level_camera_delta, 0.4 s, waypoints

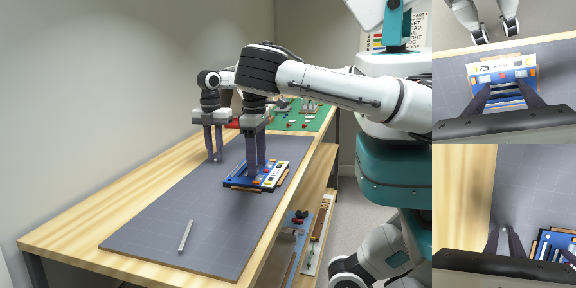R -34 380 1044, 0 100 0, 91 0 -42, 22. L 92 368 897, 0 100 0, -42 0 -91, 77. Base. Camera 408, -3 31 95, 100 8 0

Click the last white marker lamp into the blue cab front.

R500500500500500500478 L500501500500501500515 B500500500
